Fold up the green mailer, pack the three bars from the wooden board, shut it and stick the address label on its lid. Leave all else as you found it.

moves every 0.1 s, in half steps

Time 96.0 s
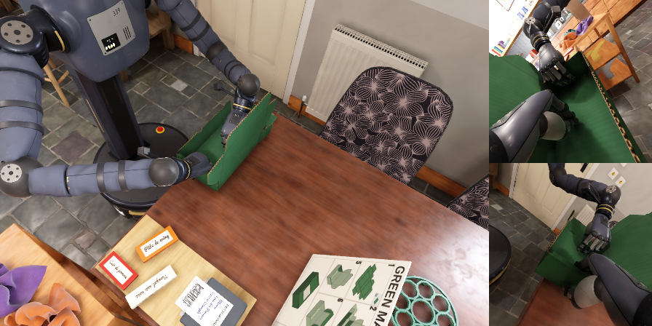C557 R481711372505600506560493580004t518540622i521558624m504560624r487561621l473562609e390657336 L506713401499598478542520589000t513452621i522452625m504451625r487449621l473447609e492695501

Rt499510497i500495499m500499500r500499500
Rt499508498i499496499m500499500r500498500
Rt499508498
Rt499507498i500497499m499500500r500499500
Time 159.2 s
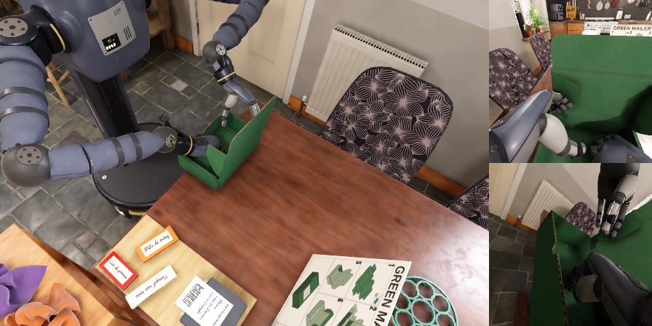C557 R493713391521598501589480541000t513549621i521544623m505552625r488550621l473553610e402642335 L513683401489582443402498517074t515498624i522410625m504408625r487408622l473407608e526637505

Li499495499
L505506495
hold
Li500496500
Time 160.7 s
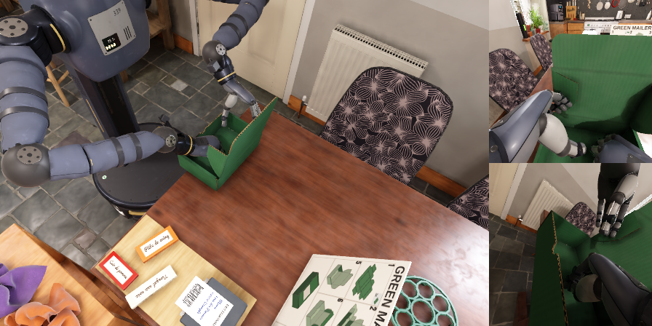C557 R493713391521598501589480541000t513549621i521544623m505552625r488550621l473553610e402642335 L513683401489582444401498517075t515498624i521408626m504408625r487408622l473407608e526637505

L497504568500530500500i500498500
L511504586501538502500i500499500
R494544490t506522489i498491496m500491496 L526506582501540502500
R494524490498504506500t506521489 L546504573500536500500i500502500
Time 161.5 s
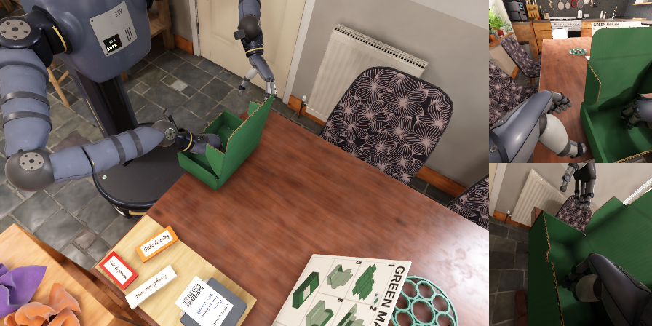C557 R494711391521598498594480526000t513550621i522546623m504553626r488553621l472555610e401647335 L525683433468582452415498553075t515498624i521408626m504408625r487408622l473407608e513629548

R515486515501548488500t502487503i500511502m500503500r500504500l500504500e516560525 L511500513
R519494514501548488500t502480503i500516502m500510500r500509500l501508500e525558530
R517500513501548488500t502490502i499507501m500504501r500501500l501502500
R516500515501550488500t500487501i499512500m500511500r500509500l501508500
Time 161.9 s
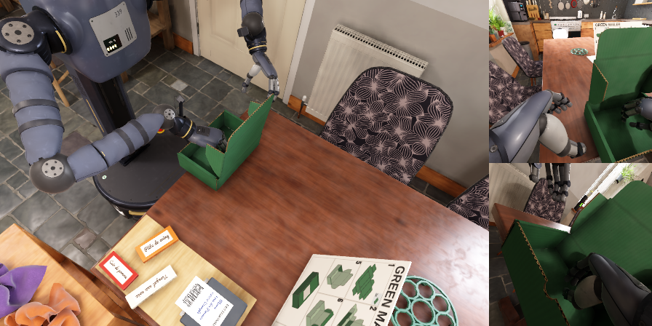C557 R498709394528596491595472491014t515533624i522561625m504561625r488562622l473564610e406660341 L527683434468582452415498553075t515498624i521408626m504408625r487408622l473407608e512628549

R516498517501550490500t500496500i499504500m500503500r500503500l500504499 L499502502
R518500516501548490500t500490500i500510500m500510500r500509500l500511499
R521502514501546490500t500497500i500502500m500503500r500503500l500504500e551538556
R526504505500542492500t500490500i500510500m500510500r500510500l500510500e548526551
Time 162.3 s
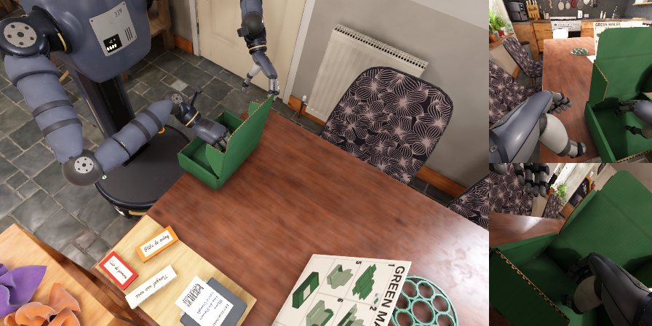C557 R502708397530594482583465457031t515524624i521570625m504570625r488570622l473573609e415670353 L527683435468582452415498553075t515498624i521408626m504408625r487408622l473407608e512628549

R532506497500532494500t500484500i500516500m500516500r500515500l500515500e538520542
R533506487501518496500t500484500i500516500m500516500r500516500l500516500e524508524
R531502480
R529500477i500504500
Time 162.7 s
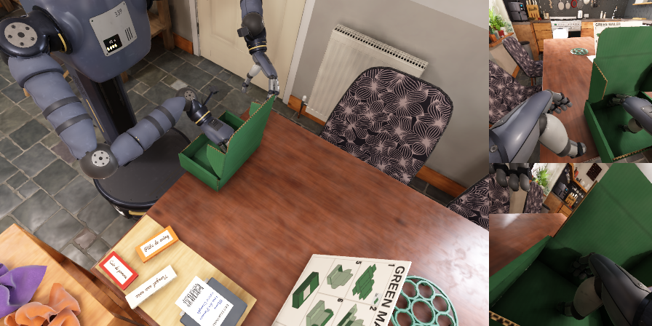C557 R509709394530593478575463445063t514508624i521586625m504586625r488586622l472590609e421672358 L527683435468582452415498553075t515498624i521408626m504408625r487408622l473407608e512628549

R529500477m500502500
R529500477m500502500
R529500477
R529500477
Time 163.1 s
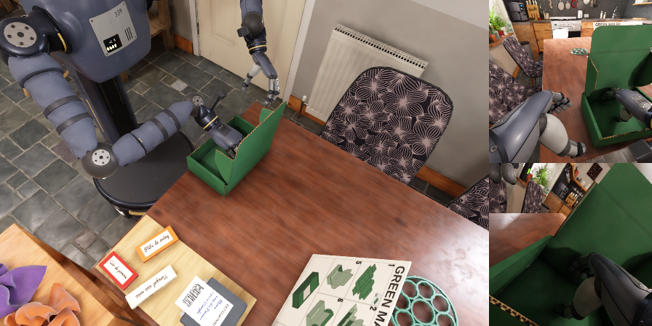C557 R515709390530593478575463445066t514507624i521587625m504587625r488587622l472590609e423671358 L527683435468582452415498553075t515498624i521408626m504408625r487408622l473407608e512628549

R529500479r500501500e511488499
R518500487
hold
hold
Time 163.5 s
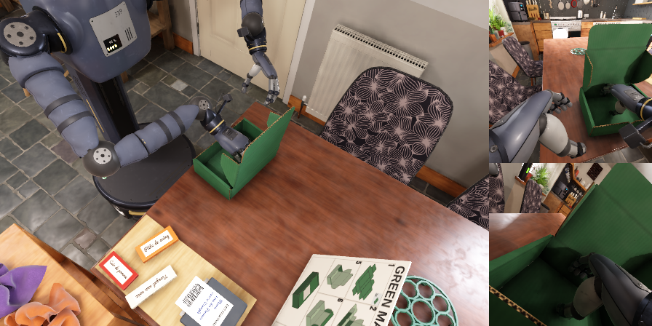C557 R519709387530593478575463445066t514507624i521587625m504588625r488588622l472590609e424669358 L527683435468582452415498553075t515498624i521408626m504408625r487408622l473407608e512629549

hold
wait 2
R497500503 L497498503
R495498505 L495498505
hold
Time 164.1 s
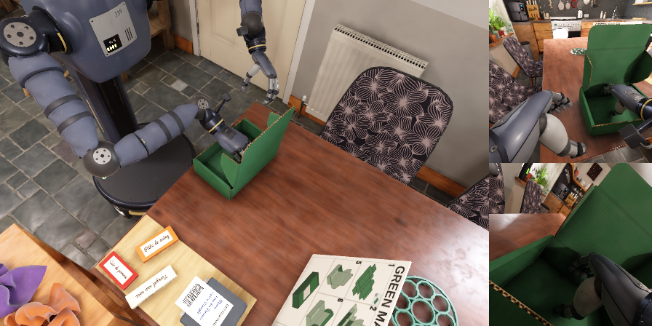C557 R519708387530593478575463445066t514507624i521587625m504588625r488588622l472590609e424670358 L526683435468582452415498553075t515498624i521408626m504408625r487408622l473407608e512628550

Rm500499500
hold
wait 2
B501500500
B502500500
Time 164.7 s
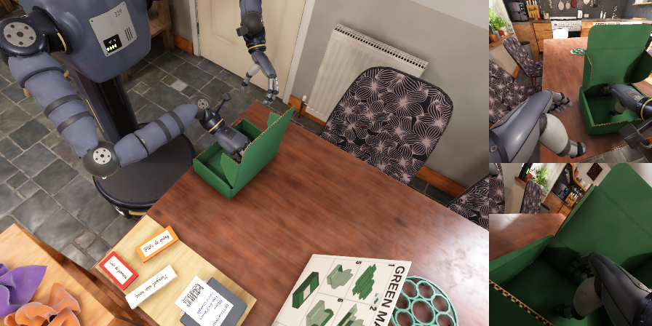C557 R519708387530593478575463445066t514507624i521587625m504587625r488588622l472590609e424670358 L526683435468582452415498553075t515498624i521408626m504408625r487408622l473407608e512628550

B504500500
B506500500
B507500500
Rm500501500 B508500500
